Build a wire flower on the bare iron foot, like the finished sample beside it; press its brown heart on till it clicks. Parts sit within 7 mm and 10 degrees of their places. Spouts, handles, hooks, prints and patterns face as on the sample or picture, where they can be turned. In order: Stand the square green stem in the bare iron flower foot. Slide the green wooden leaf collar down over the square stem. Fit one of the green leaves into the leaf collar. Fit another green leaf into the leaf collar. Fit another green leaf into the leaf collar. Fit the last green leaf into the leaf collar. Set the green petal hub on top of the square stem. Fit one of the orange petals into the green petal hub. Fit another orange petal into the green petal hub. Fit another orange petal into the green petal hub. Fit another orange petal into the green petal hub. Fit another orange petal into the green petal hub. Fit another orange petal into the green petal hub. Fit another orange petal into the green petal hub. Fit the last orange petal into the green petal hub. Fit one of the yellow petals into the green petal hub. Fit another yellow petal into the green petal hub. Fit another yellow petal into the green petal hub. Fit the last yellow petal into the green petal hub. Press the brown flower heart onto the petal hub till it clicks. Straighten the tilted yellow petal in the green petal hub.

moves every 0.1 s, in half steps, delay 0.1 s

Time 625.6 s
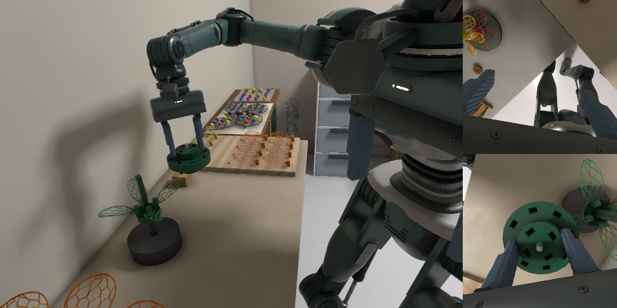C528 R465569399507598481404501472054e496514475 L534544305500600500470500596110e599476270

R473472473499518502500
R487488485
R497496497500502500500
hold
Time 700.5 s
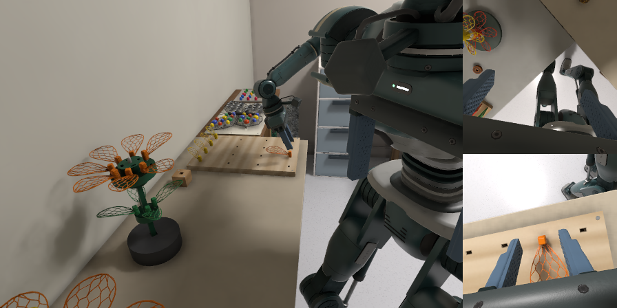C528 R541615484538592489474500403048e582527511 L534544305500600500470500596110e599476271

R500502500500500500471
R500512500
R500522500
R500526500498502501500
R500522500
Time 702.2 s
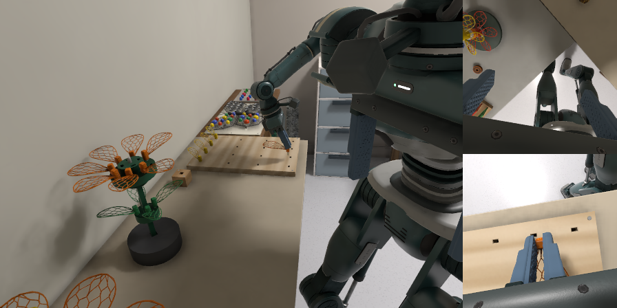C528 R538614480539592492482499402010e576528513 L534544305500600500470500596110e599476271

R415456419500424500500e344520496
R416450421500418500500
R418448426498414501500
R422448433498412501500
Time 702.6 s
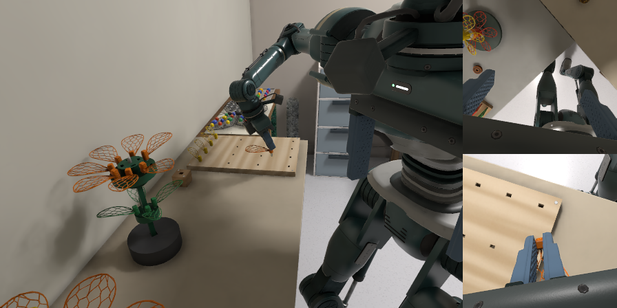C528 R518603462536592516542499409010e537531510 L534544305500600500470500596110e599476271

R427446438499414502500
R430444439499414502500
R432442441498414501500e416476443
R435440442498414501500e431470450
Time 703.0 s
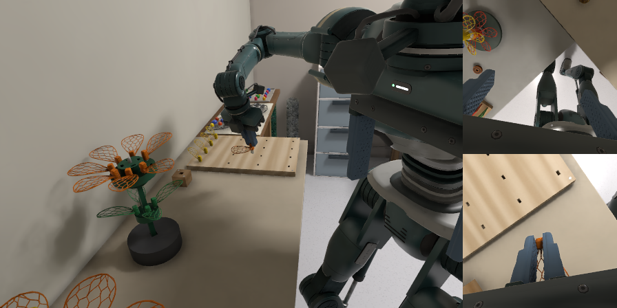C528 R503592450519593533588499453010e516528499 L534544305500600500470500596110e599476271

R435436444499412502500e444468452
R438436445498412501500e456472457
R438432445500414500500e464470465
R438432445498414501500e476466468
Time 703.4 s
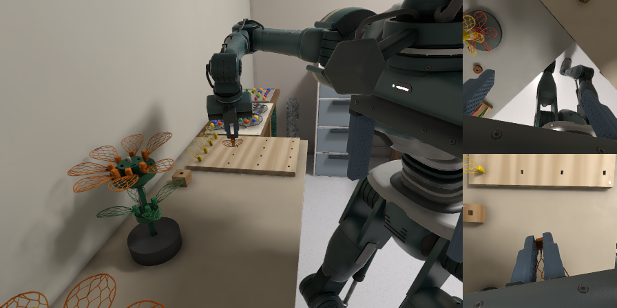C528 R489578438495593536599499515010e505522490 L534544305500600500471500596110e598475271

R439430443498414501500
R439428441499412498500
R438428437499412498500
R431430431500410500500
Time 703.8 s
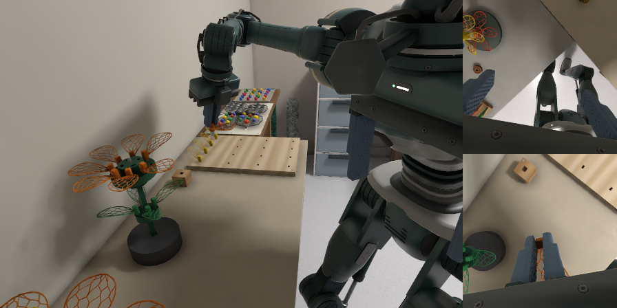C528 R478565427477594527576500565010e503517485 L534544305500600500470500596110e599476271

R424442420500412500500
R418458412499414498500e472484454
R414488407499420498500e468494449
R417518410500430500500e468506447
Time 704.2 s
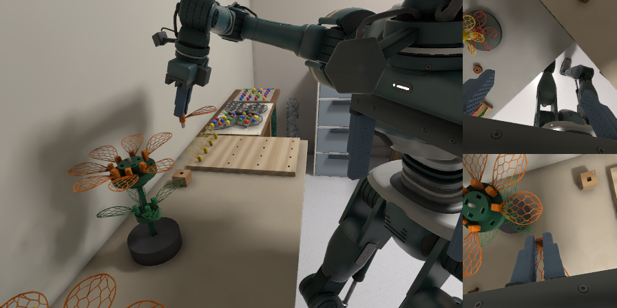C528 R462552410467594508522500598010e498512477 L534544305500600500470500596110e599476271

R435540429500448500500
R457548452498466501500
R478550475498482501500
R494544493
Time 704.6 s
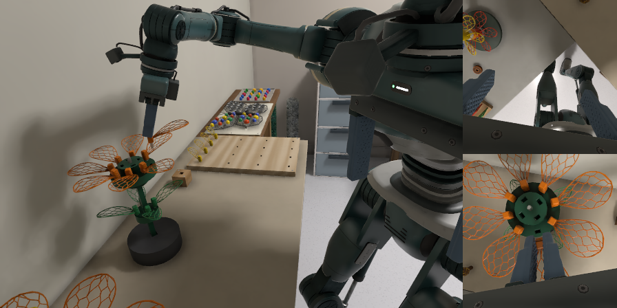C528 R447559394467594493481500598010e491516467 L534544305500600500470500596110e599476271

R501528502
hold
hold
hold
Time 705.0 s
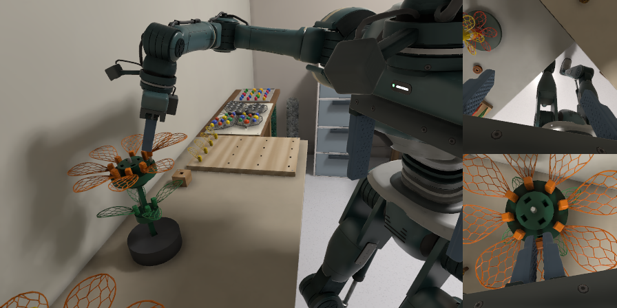C528 R447564394467594493480500598010e491518468 L534544305500600500470500596110e599476271

hold
hold
hold
R502500499
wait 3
R498502501
R496506499502500499500
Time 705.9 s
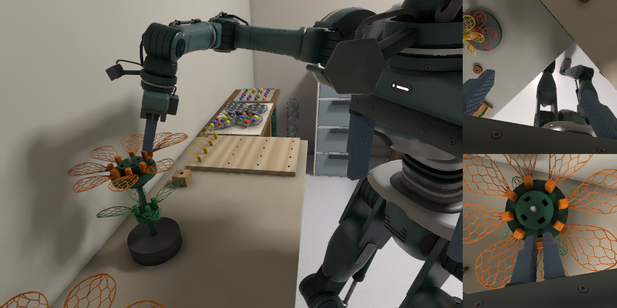C528 R447564394467594493480500598010e491518468 L534544305500600500470500596110e599476271

R495508497503502497500
R495508497
R498510499
R500510500499500498500
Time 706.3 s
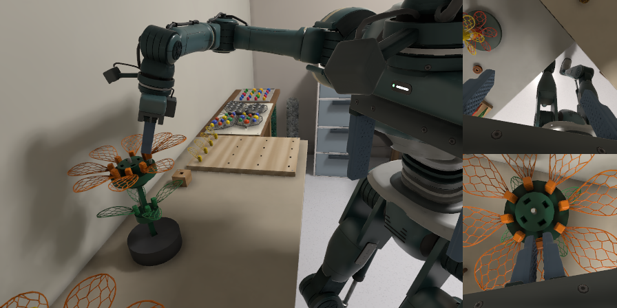C528 R446565394468595494481499598010e491518466 L534544305500600500470500596110e599476271

R500510500
R500510500
R500510500
R502510499
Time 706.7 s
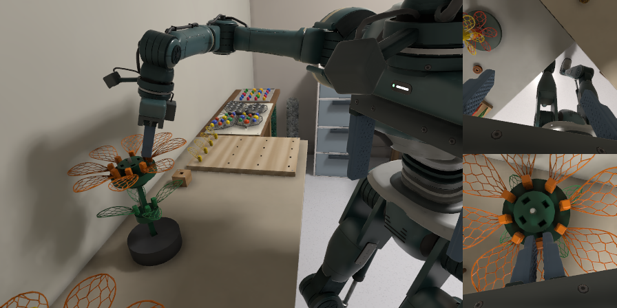C528 R446568394469595494481500598010e491519466 L534544305500600500470500596110e599476271

R502510499
R500512500
R500508500
hold
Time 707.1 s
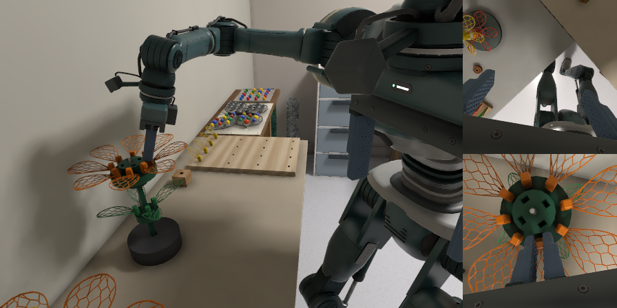C528 R446570394469595494481500598010e490520466 L534544305500600500470500596110e599476271

hold
hold
R500504500500500500507
hold
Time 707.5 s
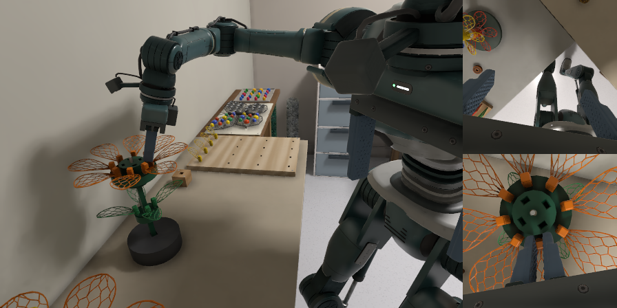C528 R446570394469595494481500598011e490520466 L534544305500600500470500596110e599476271

hold
hold
R500486500
R498466501
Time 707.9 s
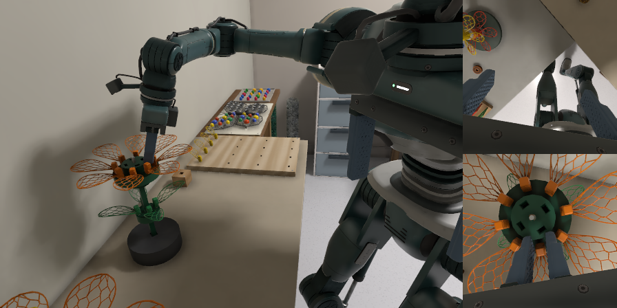C528 R447570394469595494481500598017e490521466 L534544305500600500470500596110e599476271

R500452515500508500531
R506454536500520500500
R509460566500542500500e521476536
R512472597501564498500
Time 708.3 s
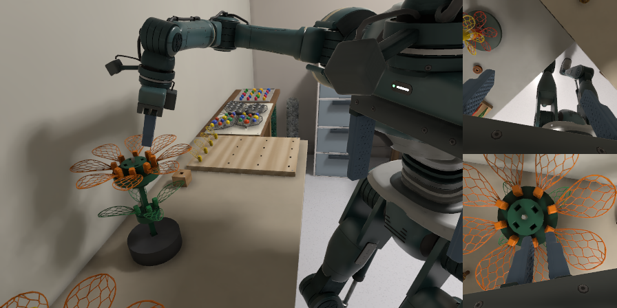C528 R447560401468595499496500600017e493516470 L534544305500600500470500596110e599476271

R513486613500580494500
R512500611498586494500
R512510605496588495500
R514520596496588495500
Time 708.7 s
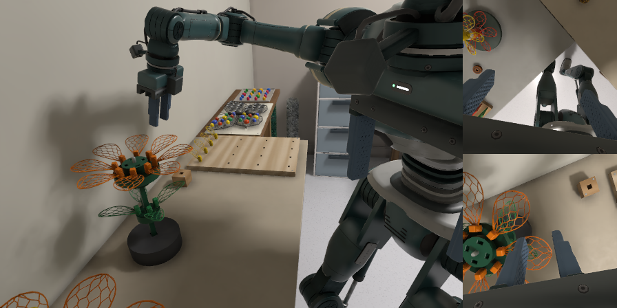C528 R450559424476596515554500584041e499517481 L534544305500600500470500596110e599476271

R514526590496588493500e525510536
R515528585494590495500e524510532
R513530580493590498500e527514534
R514534575493588498500e526520532
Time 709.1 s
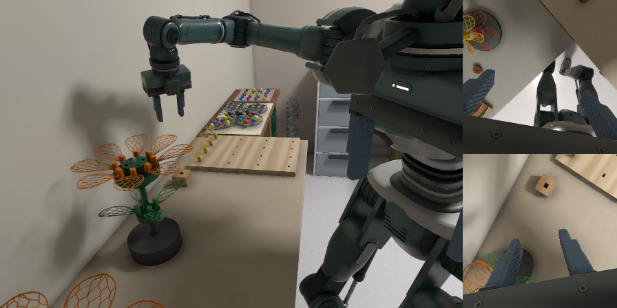C528 R453564440490597521591500541048e503519486 L534544305500600500470500596110e599476271

R513536573491588498500e528516531
R512538569492588500500
R512540569492588502500
R512542567492586502500
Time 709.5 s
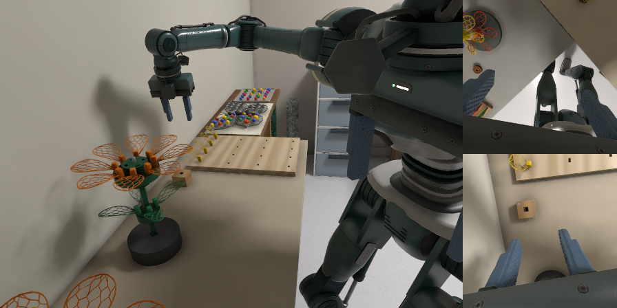C528 R456572455504599517597500477048e509522494 L534544305500600500470500596110e599476271

R509544566493588504500
R510548568495588506500
R509552566496588507500
R509558566496588507500
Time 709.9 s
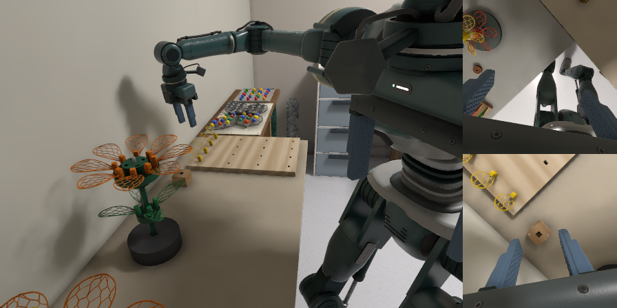C528 R458583471509599506558500418048e520528502 L534544305500600500470500596110e599476271

R510568568498588507500
R509578566498586507500
R509588558500582506500
R507594544499572504500
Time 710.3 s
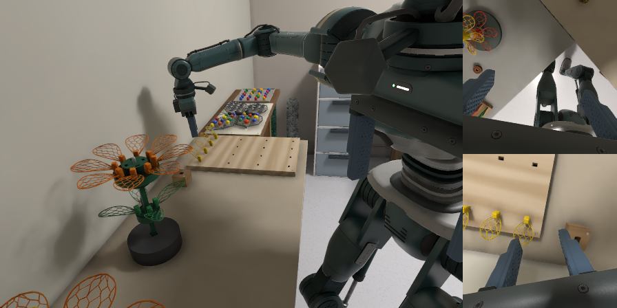C528 R460600485507600500498500400048e527531506 L534544305500600500470500596110e599476271

R505582524501550502500
R503564510501526502500
R500538500
R500516500
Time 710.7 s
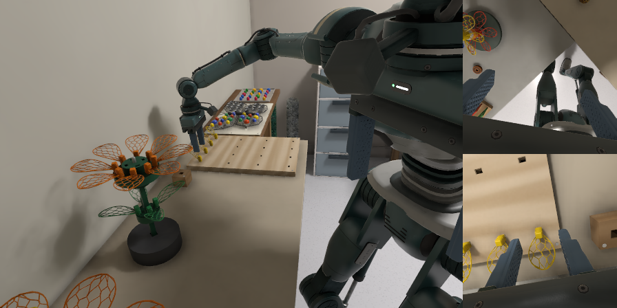C528 R461613489505600499474500404048e526532505 L534544305500600500470500596110e599476271

R500502500500500500500
hold
hold
R499514502498500501471
R499528504
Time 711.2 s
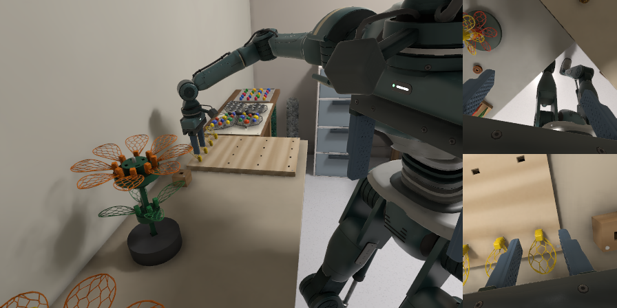C528 R461615489505600498473500404048e525533505 L534544305500600500470500596110e599476271

R501534504498498499500e488502495
R501530504e486496494
R499522502e492500494
R500518500500500500488
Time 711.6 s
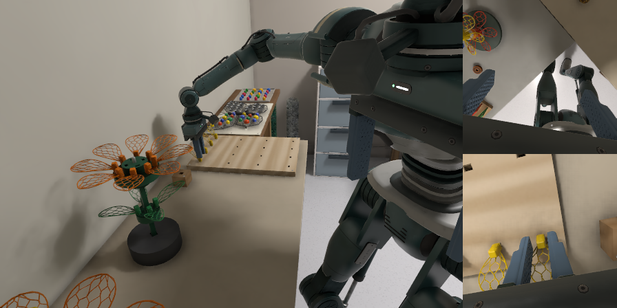C528 R461621490506600497474499403019e523533504 L534544305500600500470500596110e599476271

R500512500
R500506500
R500506500500500500497
R500502500
R500484500
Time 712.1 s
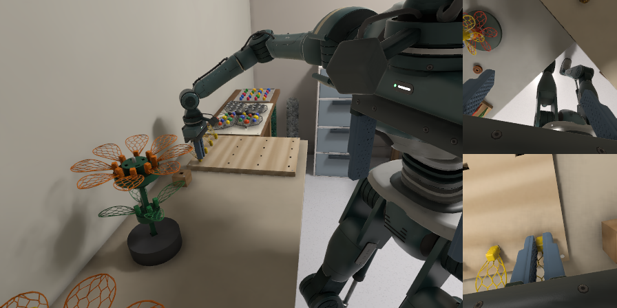C528 R461622489506600497474499403010e523534504 L534544305500600500470500596110e599476271

R499456498
R494420485501502502500
R488400468
R481392443501508504500
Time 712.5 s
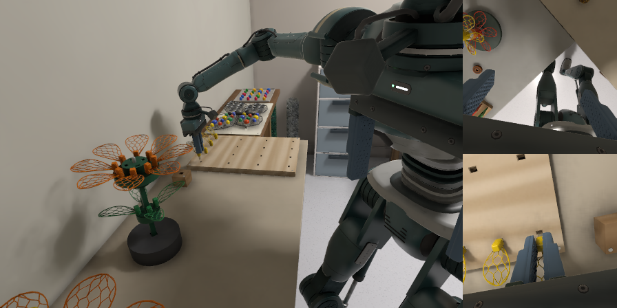C528 R460611487505600497473499404010e526531505 L534544305500600500470500596110e599476271

R475396422501514504500
R471406409501520502500
R470410400501524502500
R470414398501526502500e445474462
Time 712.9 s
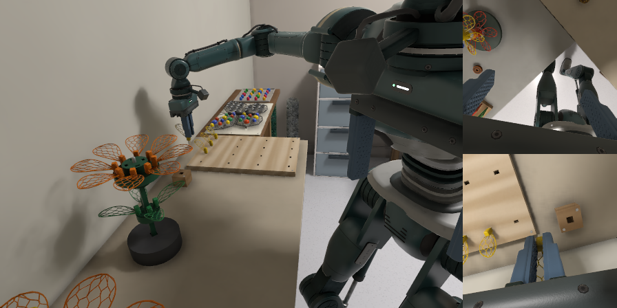C528 R455589471503600497463499407010e520529502 L534544305500600500470500596110e599476271

R470416398501528502500e438468454
R471414396501530502500
R473416395502530501500
R473420395502530501500
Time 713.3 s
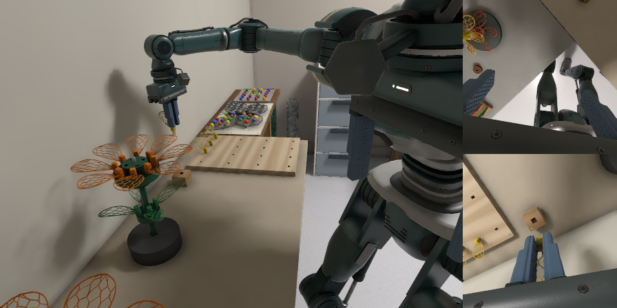C528 R449573451501600498447499415010e510523494 L534544305500600500470500596110e599476271

R475422393500530500500
R474430391500528500500e446456416
R474438385501526502500
R472456377501526502500
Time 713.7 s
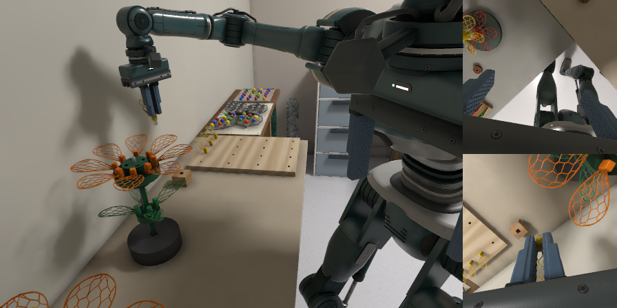C528 R443555426501600499428500430010e495513473 L534544305500600500470500596110e599476271

R471474375501524502500
R472492383500518500500
R475508403500512500500
R484530440498508501500
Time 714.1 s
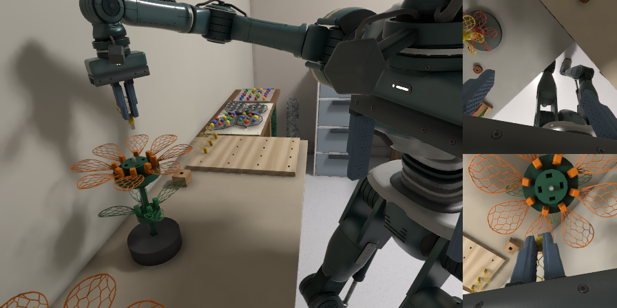C528 R437550401501600500418501442010e487511450 L534544305500600500470500596110e599476271

R492548473499504502500e493514483
R498552492
R499544498
R500526500
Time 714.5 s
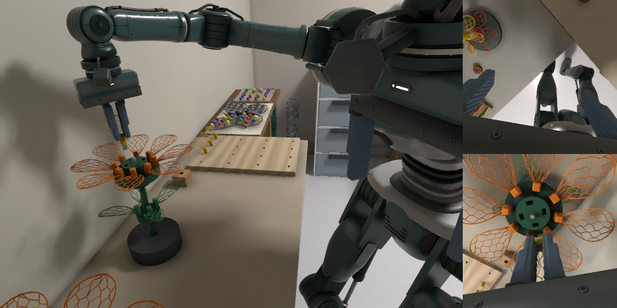C528 R436559395500600500417500445010e486514448 L534544305500600500470500596110e599476271

hold
hold
hold
R502500499
R506502500498500499500
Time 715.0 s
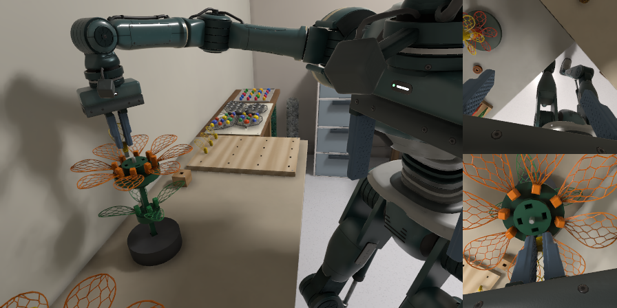C528 R436561395500600500417500445010e486515449 L534544305500600500470500596110e599476271

R510504499497500497500
R510504499497500497500
R508506498
R506508498
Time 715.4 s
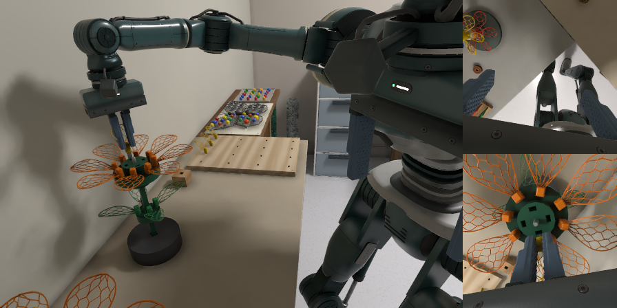C528 R437562394501600498417500445010e486516450 L534544305500600500470500596110e599476271

R502510499
R500510500
R500512500
R500512500
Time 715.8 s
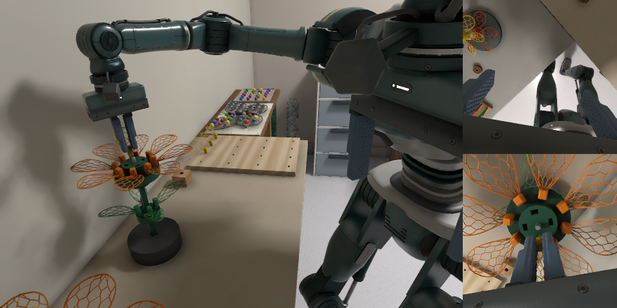C528 R438564394501600498417500445010e486517451 L534544305500600500470500596110e599476271

R500512500
R500510500
R500508500
hold
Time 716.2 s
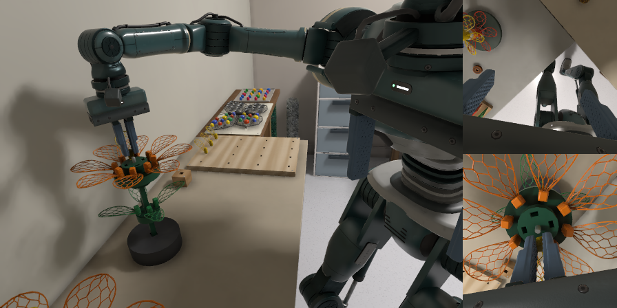C528 R438566394501600498417500445010e486517451 L534544305500600500470500596110e599476271

R500500500
hold
hold
hold
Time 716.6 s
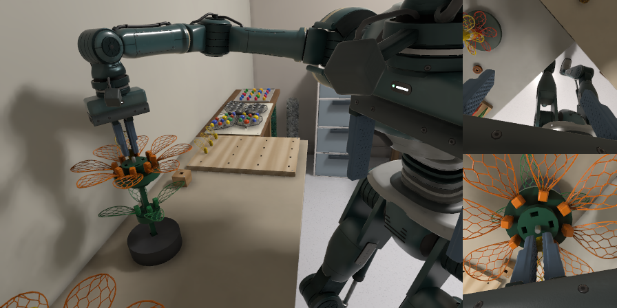C528 R438566394501600498417500445010e486517451 L534544305500600500470500596110e599476271

hold
hold
R500500500500500500506
hold
hold
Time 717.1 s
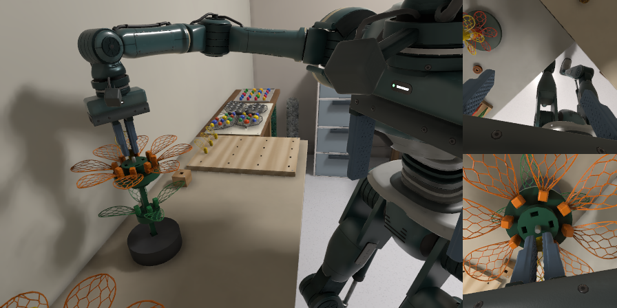C528 R438566394501600498417500445013e486517451 L534544305500600500470500596110e599476271

hold
R500498500
R500482500
R500460500
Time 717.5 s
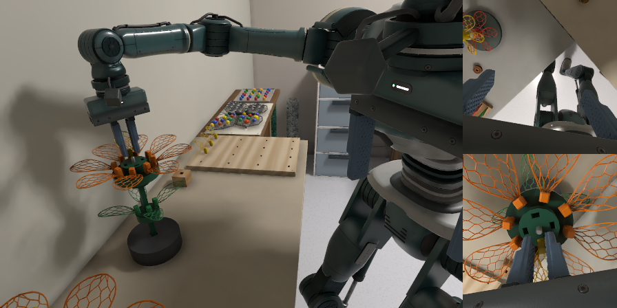C528 R438565394502600498417500445016e486517451 L534544305500600500470500596110e599476271

R501444502
R501440510499500498532
R504450543
R508464577500498500500
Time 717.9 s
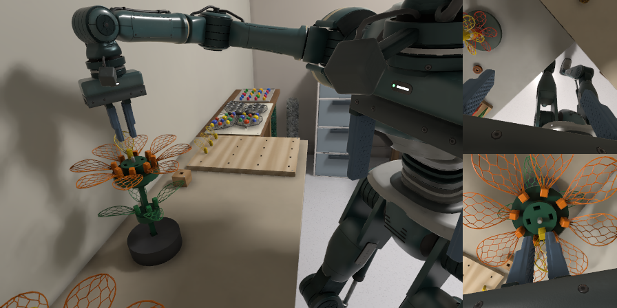C528 R438554396502600497417500445022e487512452 L534544305500600500470500596110e599476271

R515488606500496500500e526498588
R521508619500494500500e536508602
R524530624500488500500e544522606
R526546617499482498500e547528595
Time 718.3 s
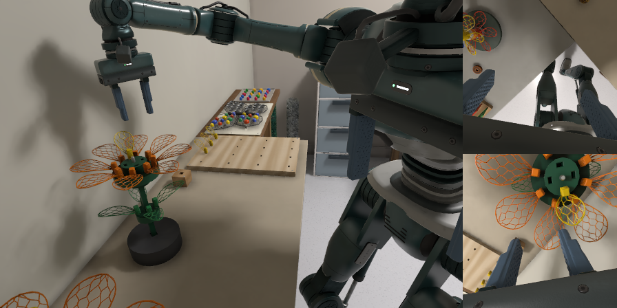C528 R441552415502600497418500443048e492513467 L534544305500600500470500596110e599476271

R527560613499476498500
R528566609499474498500
R527568605501474498500
R526570603501472498500
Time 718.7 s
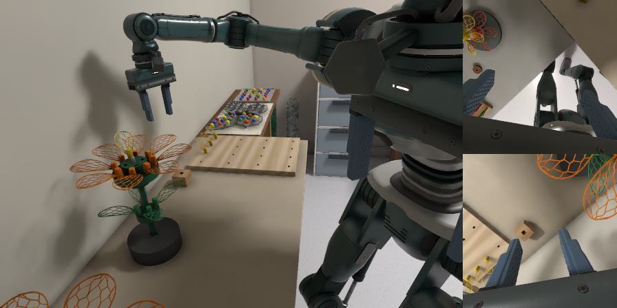C528 R448565442503600497430500428048e506522490 L534544305500600500470500596110e599476271

R529574604499470498500
R529574604499470498500
R531574604499470498500
R529574604499470498500
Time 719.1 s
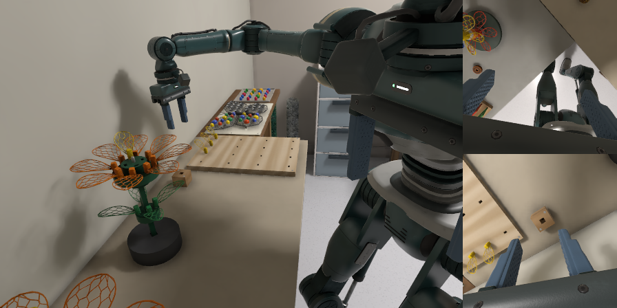C528 R454581464505600497447500415048e519528501 L534544305500600500470500596110e599476271

R529572604502472499500
R529572604502474499500
R529570604499476498500
R529570604499478498500
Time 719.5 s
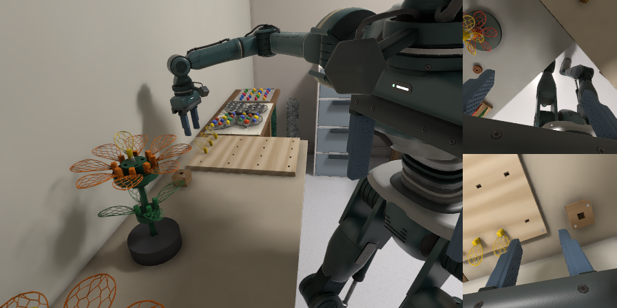C528 R459595483505600498463500407048e527530506 L534544305500600500470500596110e599476271

R525562593500486500500
R521556577502492499500
R514546546502496499500
R505540517500498500500
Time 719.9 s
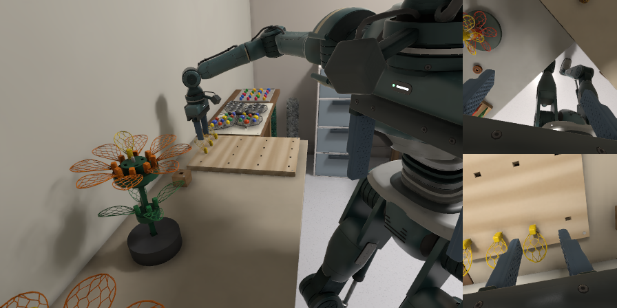C528 R465609505506600499474500404048e532532508 L534544305500600500470500596110e599476271

R501526502
hold
hold
hold
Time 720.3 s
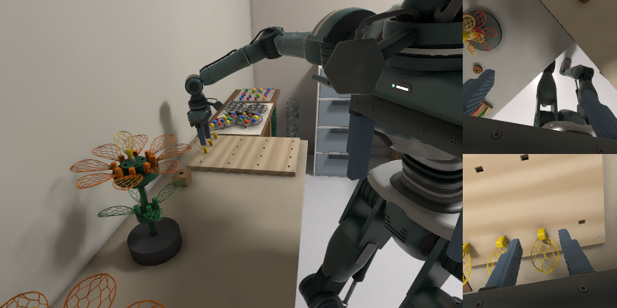C528 R465614505506600499474500403048e531532508 L534544305500600500470500596110e599476271

hold
R500514500500500500471
R500528500500502500500
R500534500
R500530500
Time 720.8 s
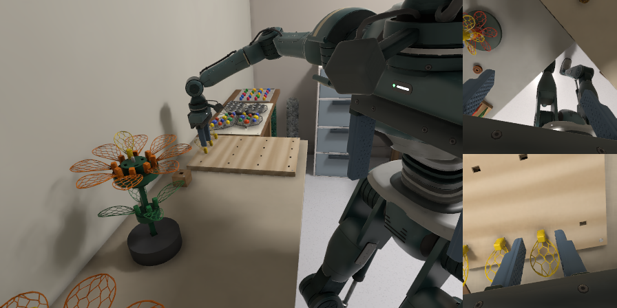C528 R465617505506600499474500404034e530533507 L534544305500600500470500596110e599476271

R500526500
R500520500498500501490
R500512500
R500504500500500500500
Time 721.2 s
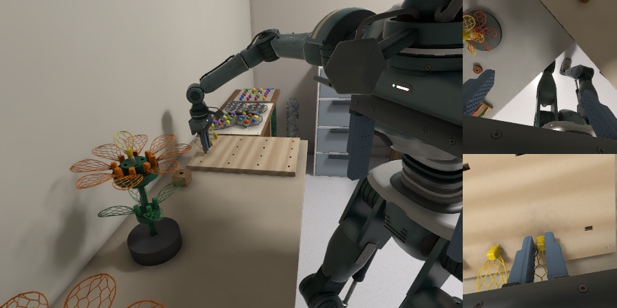C528 R465622505506600498473500404011e528534506 L534544305500600500470500596110e599476271

hold
R500500500499500498497
R500482500
R499456496500498500500
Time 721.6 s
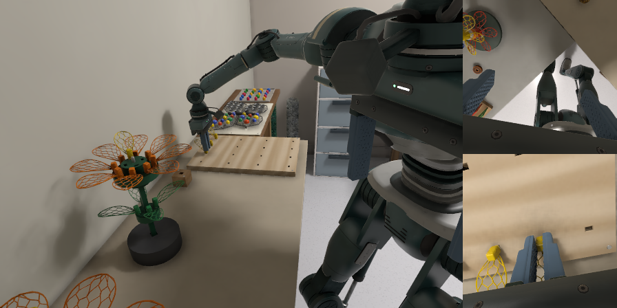C528 R465622505506600498473500404010e528534507 L534544305500600500470500596110e599476271

R493424475501486502500
R486410452501470502500
R479410423501454502500
R475418403501444502500
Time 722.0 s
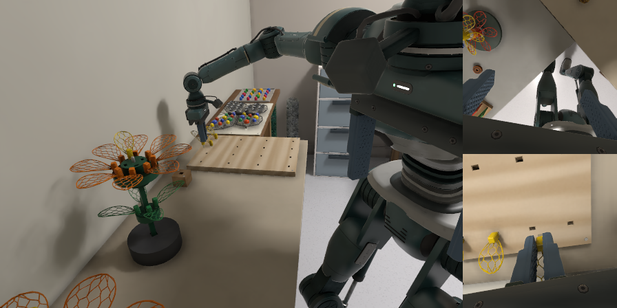C528 R463606498505600499488500401010e531531508 L534544305500600500470500596110e599476271

R472422391501436502500e464486484 Le499500498
R473422387501428502500
R475420387500422500500
R479424387500420500500
